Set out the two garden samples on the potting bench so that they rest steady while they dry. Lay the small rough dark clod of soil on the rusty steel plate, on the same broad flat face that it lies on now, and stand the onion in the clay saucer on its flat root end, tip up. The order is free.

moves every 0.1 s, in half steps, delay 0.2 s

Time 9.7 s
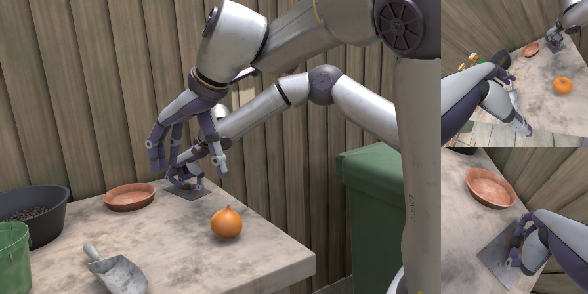C517 R467607517499600500415500553006t518530613i525572613m505532579r489528570 L484551410500600500580500440106t517512636i528385637m506384638r482384634

R500508500
R500500500
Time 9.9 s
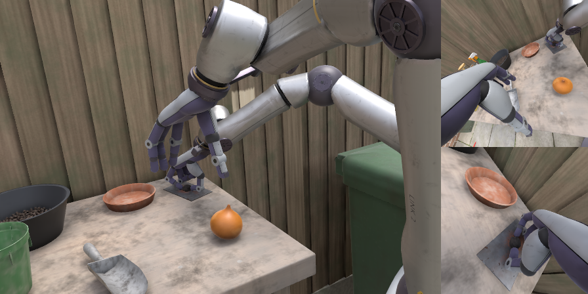C517 R467608517499600500415499552006t517530613i525572613m506532579r489528570 L484551410500600500580500440106t517512636i528385637m506384638r482384634

hold
hold
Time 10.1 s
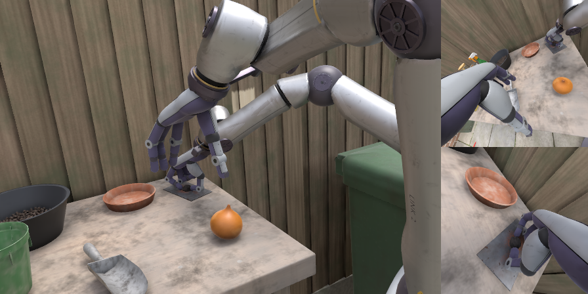C517 R467608517499600500415500553006t518530613i525572614m505532579r489528570 L484551410500600500580500440106t517512636i528385637m506384638r482384634

hold
hold
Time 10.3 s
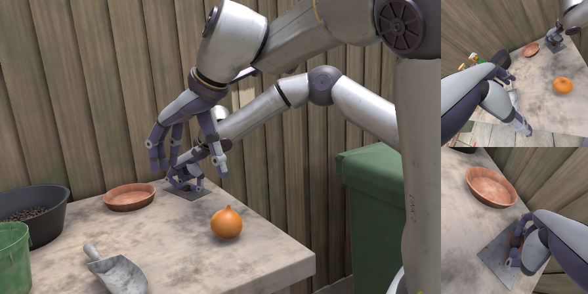C517 R467608517499600500415500553006t518530613i525572614m505532579r489528570 L484551410500600500580500440106t517512636i528385637m506384638r482384634

hold
Rt500503498i500497499
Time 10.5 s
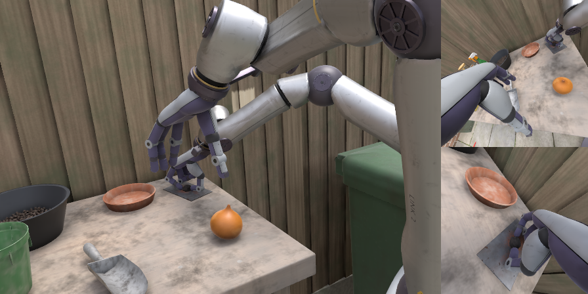C517 R467608517499600500415500553006t518530613i525572614m506532579r489528570 L484551410500600500580500440106t517512636i528385637m505384638r482384634

Rt500501500i500499500
Rt500499500i500501500
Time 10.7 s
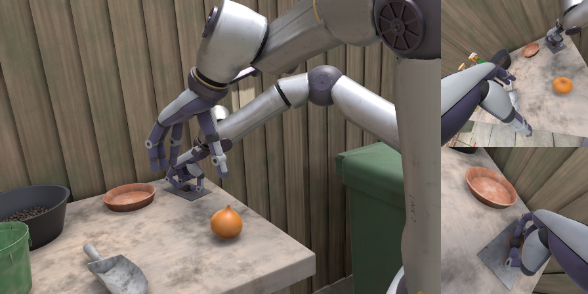C517 R467608517499600500415500553006t518530613i525572614m505532579r489528570 L484551410500600500580500440106t517512636i528385637m505384638r482384634

Rt500498500i500501500
Rt500498500i500502499
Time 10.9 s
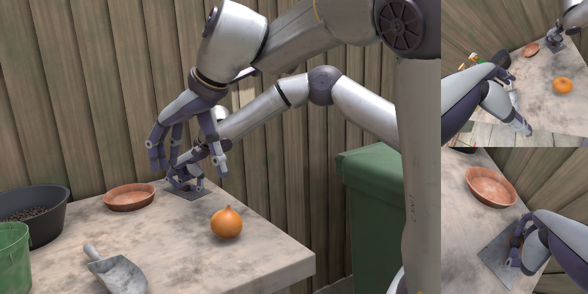C517 R467608517499600500415500553006t518529613i525572614m505532579r489528570 L484551410500600500580500440106t517512636i528385637m506384638r482384634

Rt500497501i500503500
Rt500495502i501506500m500500504r500500504
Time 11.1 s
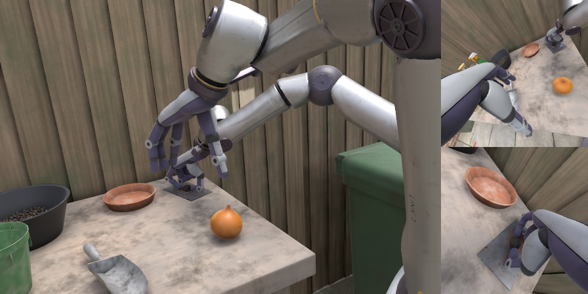C517 R467608517499600500415500553008t517528613i525573614m505532579r489528570 L484551410500600500580500440106t517512636i528385637m506384638r482384634

Rt500495503m500502510r500501510
Rt500495502m500502510r500501510
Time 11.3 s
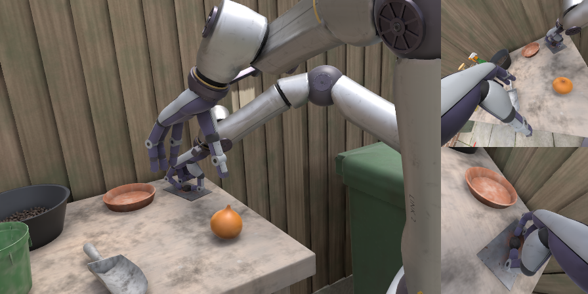C517 R467608517499600500415500553011t517526614i525576614m506532580r489528571 L484551410500600500580500440106t517512636i528385637m506384638r482384634

Rm500503510r500502510
R502500499t500497501m500503509r500502508 L501502504499500502500
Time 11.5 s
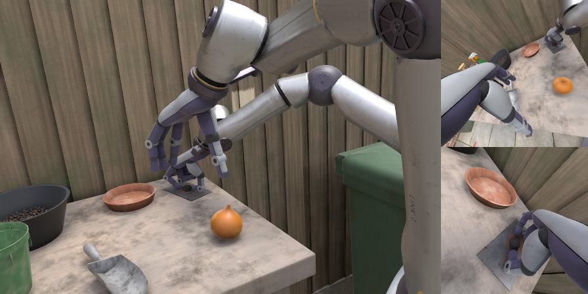C517 R467607517499600500415500553016t517524615i526579614m506533587r489529579 L484551410500600500580500440106t517512636i528385637m505384638r482384634

R507486498m500502508r500501506 L510508517496502505500
R516466496i500501500r500501504 L519516535490504512500
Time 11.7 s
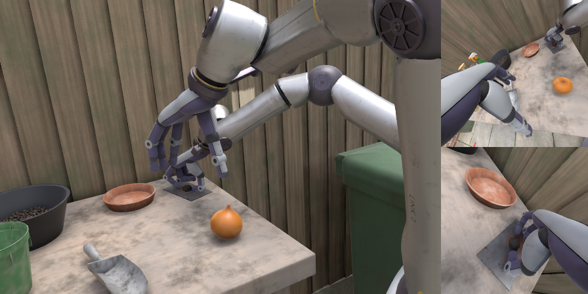C517 R467607517499600499415500553018t517522616i526579614m506535593r489530584 L484551410499600500580501440106t517512636i528385637m506384638r482384634

R530440498t500501500 L527524549486506519500
R544424500t500502499m500500501 L533528559483508524500
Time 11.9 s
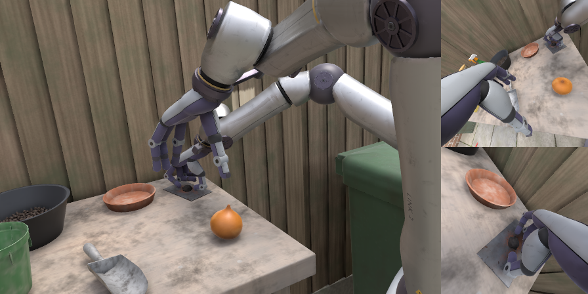C517 R469604516499600500415500553020t517521616i526580614m506536597r489530587 L486553414495600496579502439106t517512636i528385637m505384638r482384634

R557416506 L535528560480510527500
R566416510 L534528557482510528500
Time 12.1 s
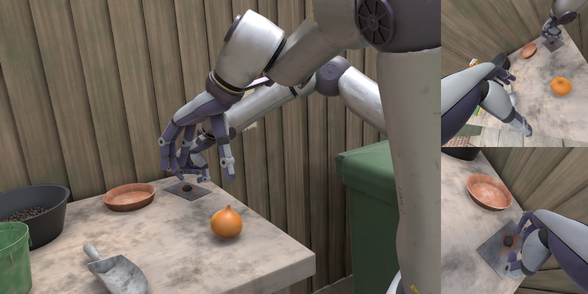C517 R472598516499600500415499553020t517522616i526580614m506536598r489531588 L488555418489599492578504438106t517512636i528385637m506384638r482384634

R571416514 L533528553482510528500
R571418514 L531526552480510527500
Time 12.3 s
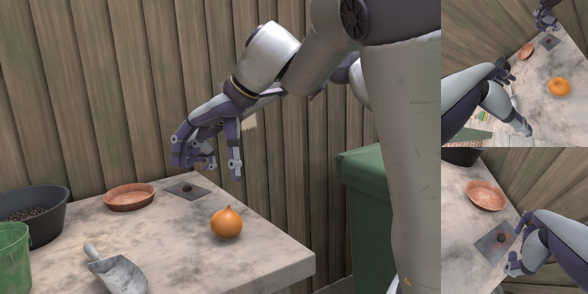C517 R479589517499600500415499553019t517523615i526580614m506536598r489531588 L491558424478596485575507434106t517512636i528385637m506384638r482384634

R568422515 L531526552480510527500
R562428516 L530530554480510527500
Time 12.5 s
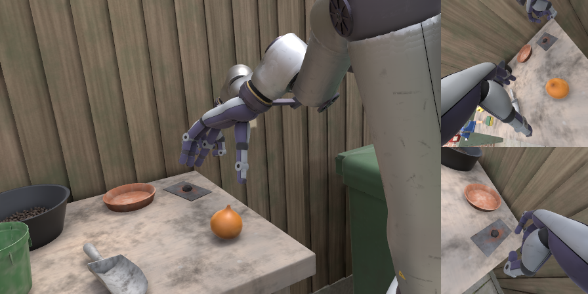C517 R488578519499600500415499552018t517523615i526580614m505536598r489531588 L495561431465591477571510430106t517512636i528385637m505384638r482384634

R545448511 L530532554482510528500
R529466506 L531536559482508526500
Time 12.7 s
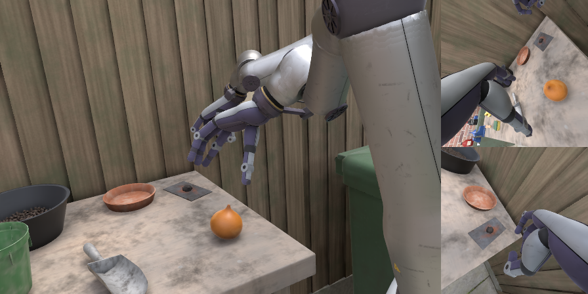C517 R495570520499600500415499552018t517523615i526580614m506536598r489531588 L498564437454584472567512427106t517512636i528385637m506384638r482384634

R516482502 L532546561483508522500
R504496501 L526548555487506517500
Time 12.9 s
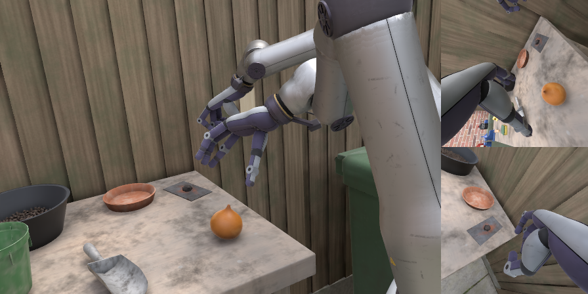C517 R498567521499600499415499552018t517523615i526580614m505536598r489531588 L500566441447579469564513425106t517512636i528385637m505384638r482384634

L511544534493504510500
L500536515
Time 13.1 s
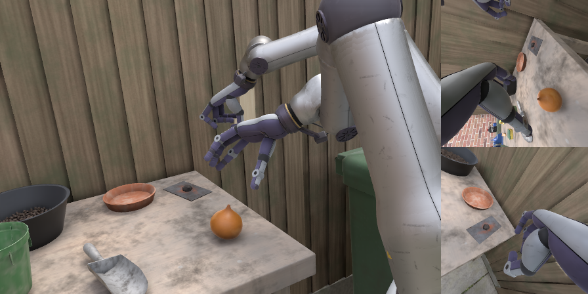C517 R500565521499600499415500552018t517523615i526580614m505536598r489531588 L503572449439571465561513422106t517512636i528385637m506384638r482384634

L498518501
L500504500
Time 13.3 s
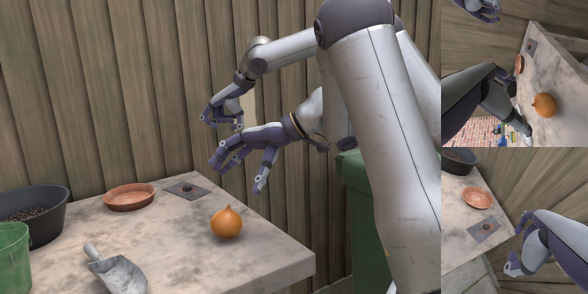C517 R499565521499600499415500552018t517523615i526580614m506536598r489531588 L503575451438570465560514421106t517512636i528385637m506384638r482384634

hold
hold
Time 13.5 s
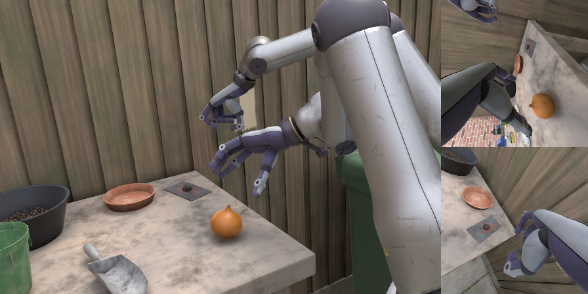C517 R499565521499600499415500552018t517523615i526580614m506536598r489531588 L503577451438570465560514421106t517512636i528385637m506384638r482384634

L493518496t500497501i500503501m500503500r500503500
L486538490t500495501i500505501m500505500r500505500
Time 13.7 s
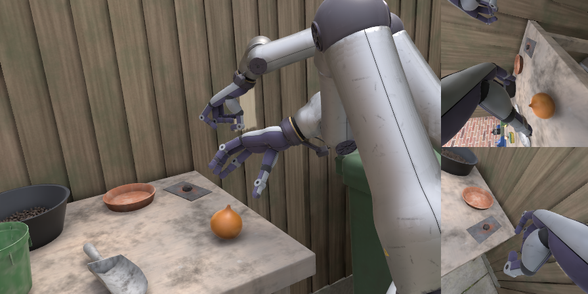C517 R499565521499600499415500552018t517523615i526580614m506536598r489531588 L503577451438570465560514421106t517512636i528385637m506384638r482384634

L479560486m500505500r500505500
L474574482t500494500i500504500m500505500r500505500
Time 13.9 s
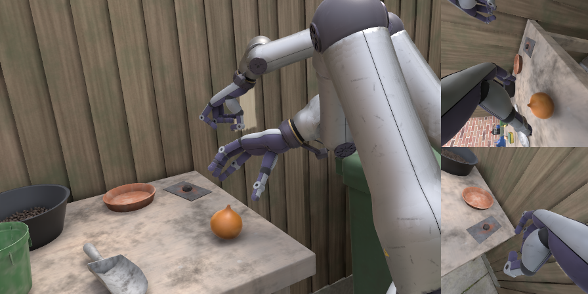C517 R499565521499600499415500552018t517523615i526580614m505536598r489531588 L502579451438570465560514421106t517511636i528387638m506386638r483386634

L473572484i500504500m500505500r500504500
L479560486t500493501i500503501m500502500
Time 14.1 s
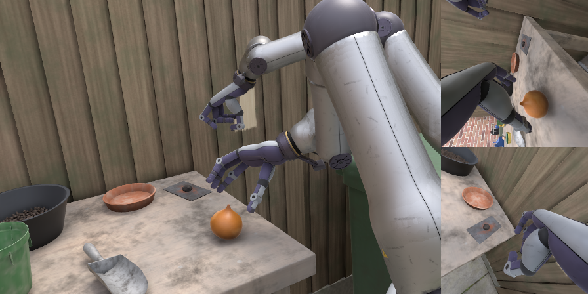C517 R499565521499600499415500552018t517523615i526580614m505536598r489531588 L499589449438570465560514421100t517506637i528390638m506390638r483390634

L486544492501500498500t499500500i500501500m500502500r500502500
L491528493t500501500i500501500
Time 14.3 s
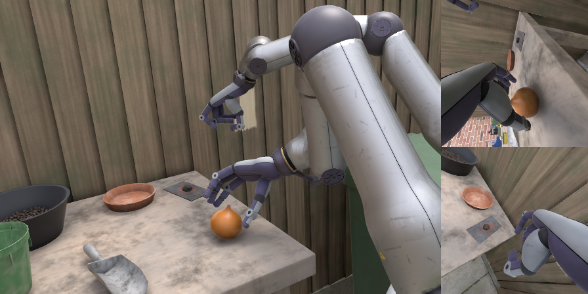C517 R499565521499600499415500552018t517523615i526580614m506536598r489531588 L497595447438570465560514421094t517503637i528393639m506392638r483392634

L495512496
L498504499
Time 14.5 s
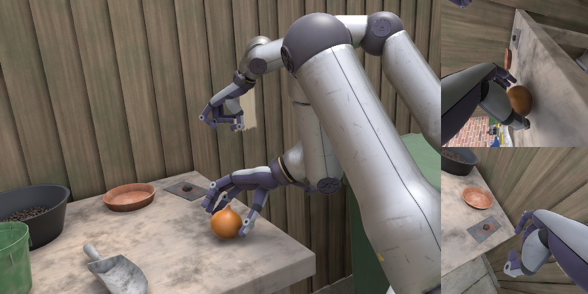C517 R499565521499600499415500552018t517523615i526580614m506536598r489531588 L496599446438570465560514421093t516503637i528393639m505393638r483393634

hold
hold
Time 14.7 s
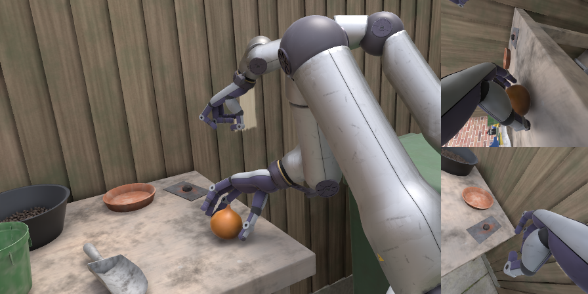C517 R499565521499600499415500552018t517523615i526580614m506536598r489531588 L495599446438570465560514421094t517504637i528394639m505393638r483393634

Lt500498500i500501500m500503500r500503500
Lt500495500i500503500m500505500r500505500
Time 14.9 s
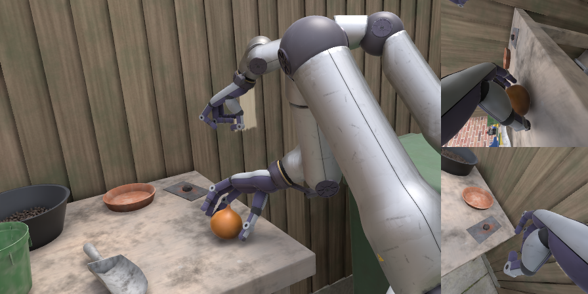C517 R499565521499600499415500552018t517523615i526580614m505536598r489531588 L496599446438570465560514421094t517504637i528394639m505393638r483393634

Lm500505500r500505500
Lt500496500i500503499m500505500r500505500
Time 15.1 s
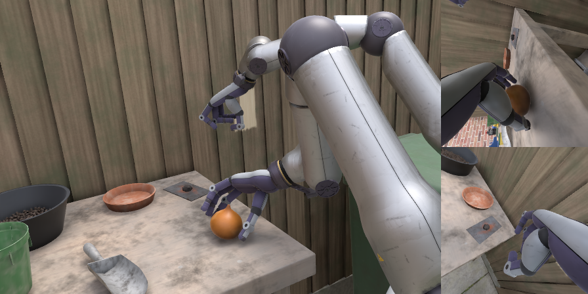C517 R499565521499600499415500552018t517523615i526580614m505536598r489531588 L496599446438570465560514421091t517503637i527395639m505395638r483394634

Lt500496500i500502499m500505500r500505500
Lt500496500i500503500m500505500r500505500
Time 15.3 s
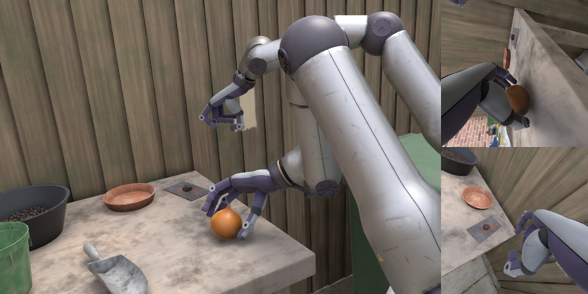C517 R499565521499600499415500552018t517523615i526580614m505536598r489531588 L496599446438570465560514421084t517499637i527397638m505399638r484398634

Lt500496500i499506500m500505500r500505500
Lt500496500m500505500r500505500
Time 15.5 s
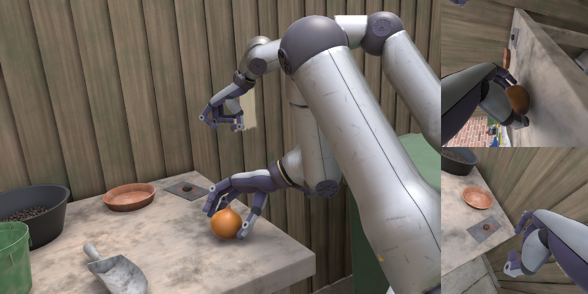C517 R499565521499600499415500552018t517523615i526580614m506536598r489531588 L496599446438570465560514421079t517496637i527399638m506402638r484402634

Lt500496500i500504500m500505500r500505500
Lt500496500i500505500m500505500r500505500
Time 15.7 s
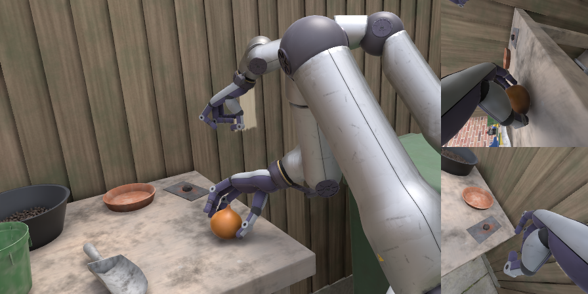C517 R499565521499600499415500552018t517523615i526580614m506536598r489531588 L496599446438570465560514421075t517495637i527402638m505404638r484404634

Lt500501500i500505500m500505500r500505500
Li500505500m500499500r500505500
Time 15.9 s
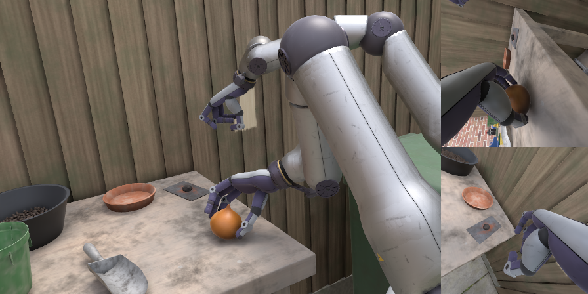C517 R499565521499600499415500552018t517523615i526580614m505536598r489531588 L496599446438570465560514421070t517493637i527405638m506407638r484408634

Li500505500m500499500r500505500
Li500505500r500505500
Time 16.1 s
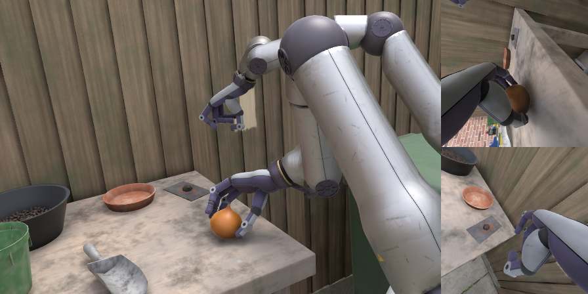C517 R499565521499600499415500552018t517523615i526580614m506536598r489531588 L496599446438570465560514421070t517494637i526408638m505408638r485411634

Lt500498500i500501500m500501500r500501500
Lt500492500i500502500m500503500
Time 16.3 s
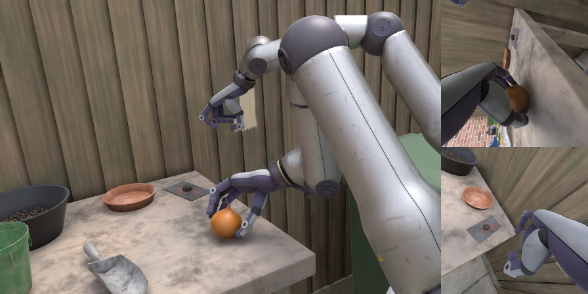C517 R499565521499600499415500552018t517523615i526580614m506536598r489531588 L496599446438570465560514421070t517495637i526410638m506407638r485414634

Lt500486500i500505500m500504500
Lt500486499i499507499m500504499
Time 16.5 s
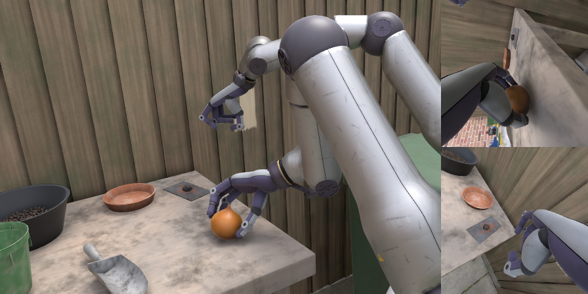C517 R499565521499600499415500552018t517523615i526580614m505536598r489531588 L496599446438570465560514421069t517494637i526410638m505408638r485414634

Lt501486499i499509499m500506499r500501500
Li499510499r500502500
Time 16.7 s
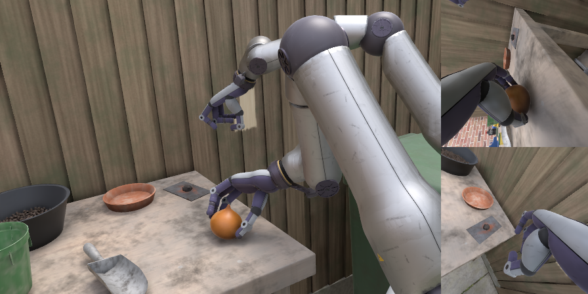C517 R499565521499600499415500552018t517523615i526580614m505536598r489531588 L496599446438570465560514421067t517492637i526410638m506408638r485413634

hold
hold
